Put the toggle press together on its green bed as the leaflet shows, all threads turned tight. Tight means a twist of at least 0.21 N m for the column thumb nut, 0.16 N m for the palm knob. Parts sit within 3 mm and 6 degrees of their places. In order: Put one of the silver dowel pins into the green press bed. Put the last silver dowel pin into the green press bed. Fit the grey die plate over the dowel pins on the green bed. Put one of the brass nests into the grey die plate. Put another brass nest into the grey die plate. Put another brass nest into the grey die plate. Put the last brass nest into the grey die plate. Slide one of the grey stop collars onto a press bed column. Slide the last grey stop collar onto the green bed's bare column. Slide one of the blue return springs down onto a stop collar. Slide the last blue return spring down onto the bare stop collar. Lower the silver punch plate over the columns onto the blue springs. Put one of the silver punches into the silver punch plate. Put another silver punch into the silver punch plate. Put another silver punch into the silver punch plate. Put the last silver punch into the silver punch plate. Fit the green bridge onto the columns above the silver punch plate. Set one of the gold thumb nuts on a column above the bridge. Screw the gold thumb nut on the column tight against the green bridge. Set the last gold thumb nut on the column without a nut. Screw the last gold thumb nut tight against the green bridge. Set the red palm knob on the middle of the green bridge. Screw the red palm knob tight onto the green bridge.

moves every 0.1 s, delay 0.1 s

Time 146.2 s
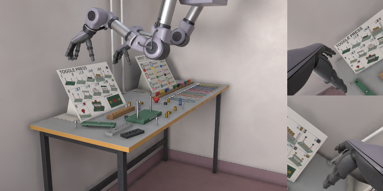C513 R465554740500600500414500551096t515488623i526605624m505606625r484606622l460602603e550512681 L426534619500600500586500449096t515512623i526395624m505394625r484394622l460398603e513519577

hold
Rm500498500
Rm500481499r501490501l500498501
Rm500456485r504458494l505476507
Rm500445462r505437467l511447495
Ri500499500m500458456r504449447l512440467
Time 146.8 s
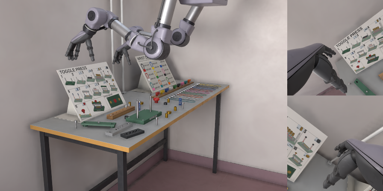C513 R465554740500600500414500551086t515488623i526605624m505573618r486578620l463587609e550512681 L426534619500600500586500449096t515512623i526395624m505394625r484394622l460398603e513519577

Rm500482469r501477457l507461453
Rr500496479l502489465
Ri500501500m500499494r500499493l499501485
Ri500499501m500500495r500500495l500501494
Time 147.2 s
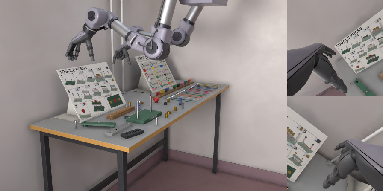C513 R465554740500600500414500551071t515488623i526604625m505544579r489540571l473537564e550512681 L426534619500600500586500449096t515512623i526395624m505394625r484394622l460398603e513519577

R508502500499499500500t500503501i499492501 L505506497501501500500
R521504500499498501500t500507501i499488501 L514514493501503499500
R537507499498497501500t500510501i499488500 L524524488502505498500
R547509499496496501500t500511501i499489500 L530532484503508497500
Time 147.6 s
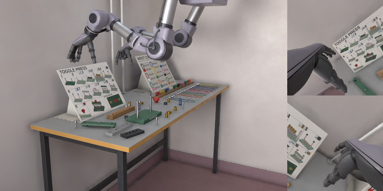C513 R470555740499600499413500549062t515493624i525595626m505544574r489540567l473537560e554514681 L430538618501600501585500447096t515512623i526395624m505394625r484394622l460398603e516520573

R550510499495496502500t500510500i499490500 L532534483504509497500
R552510499495495502500t500511500i499489500 L533535483504509497500
R552510499495495502500t500511500i499489500 L532534483504509497500
R552510500495495502500t500511500i499489500 L532534483504509497500
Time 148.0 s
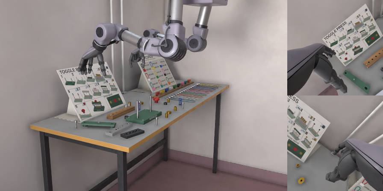C513 R492559739496600493410500543042t515506625i524581626m505544574r489540567l473537560e574520682 L444552611506600506577499436096t515512623i526395624m505394625r484394622l460398603e528517555

R550510500495495502500t500510500i499489500 L528530485504507498500
R550509500495495502500t500509500i499489500 L523525488503505498500
R544508500496496501500t500508500i500495500 L514515493
R536507499497497501500t500509500i500495500 L506506497501501499500
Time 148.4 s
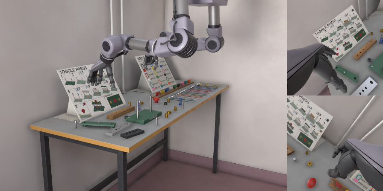C513 R511563739495599487407500537025t515517625i522569626m505544574r489540567l473537560e600520689 L454563605509599509571500429096t515512623i526395624m505394625r484394622l460398603e536512542

R521504500498498501500t500510500i500496500
R509502500t500502499i500495499r500500499
Rt501512497i499485496m500500498r500500498l500500498
Rt500502500i500499500m500499500r500500499l500501500
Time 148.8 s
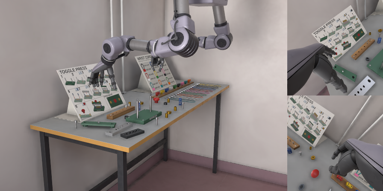C513 R521564738494598484406500534012t515526624i522562625m505544574r489540566l473537560e614516693 L456564604510599510570500429096t515512623i526395624m505394625r484394622l460398603e537511541

Rt499502501i500503501m500500501r500500501l500500501
Rt500501500i500502500m500500501r500500501l500500501
R500500500t499500500i500503500 B500503500
B499512500
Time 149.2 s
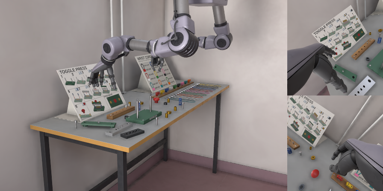C513 R521564738494598484406500534006t515531624i522560625m505543574r489540566l473538560e614516693 L456564604510599510570500429096t515512623i526395624m505394625r484394622l460398603e537511541

Ri500503501 B497523500
Rt500500501 B496535500
B495545500
B495554500
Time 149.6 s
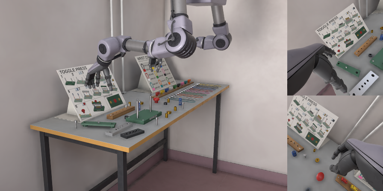C513 R517564730494598484406500534008t514530624i522563625m505544574r489540566l473538560e610516685 L452564597510599510570500429096t515512623i526395624m505394625r484394622l460398603e533511533

B494561501
B494565501
B493566500
B493565500
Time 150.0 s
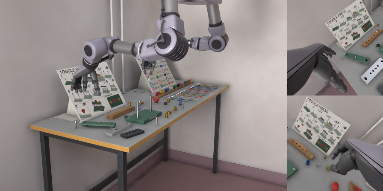C513 R505565704494598483406500534008t515531625i522563625m505544574r489540566l473538560e599516662 L440564570510599510570500429096t515512623i526395624m505394625r484394622l460398603e523511510

B493564500
B494559501
B495552500
B496544500
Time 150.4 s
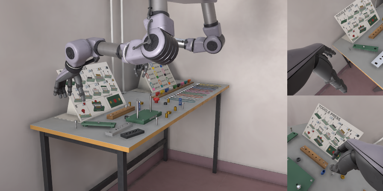C513 R494565680494598484406500534008t515531625i522563625m505544574r489540566l473538560e588516638 L429564546510599510570500429096t515512623i526395624m505394625r484394622l460398603e512511485

B497533500
B498522500
B499510500
hold
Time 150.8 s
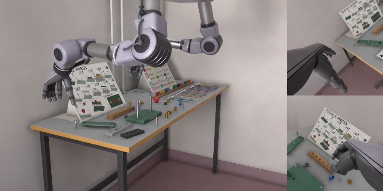C513 R488565668494598484406500534008t515531625i522563625m505544574r489540566l473538560e582517624 L424564534510599510570500429096t515512623i526395624m505394625r484394622l460398603e505511472

hold
hold
hold
hold
hold
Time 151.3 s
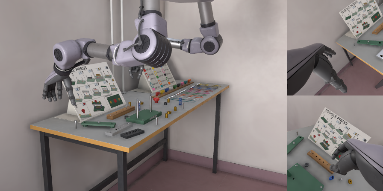C513 R489564668494598484406500534008t515531625i522563625m505544574r489540566l473538560e582516624 L424564534510599510570500429096t515512623i526395624m505394625r484394622l460398603e505511471

R500502500 L500502500
R500507500e500507500 L500507500e500507500
R500515500e500516500 L500515500e500516499
R500520500e500522500 L500520500e500521499
R500519500e500520500 L500519500e500520499
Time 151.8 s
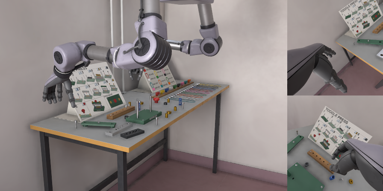C513 R488568668494598484406500534008t515531625i522563625m505544574r489540566l473538560e581520623 L424568534510599510570500429096t515512623i526395624m505394625r484394622l460398603e505514471

R500512500e500513500 L500512500e500513499
hold
hold
hold
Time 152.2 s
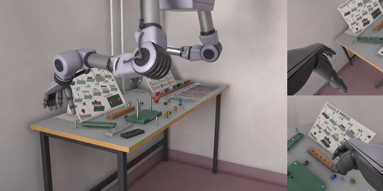C513 R489573668494598484406500534008t515531625i522563625m505544574r489540566l473538560e582525623 L424573534510599510570500429096t515512623i526395624m505394625r484394622l460398603e505520471

L500501500
hold
R498504501
R493515505
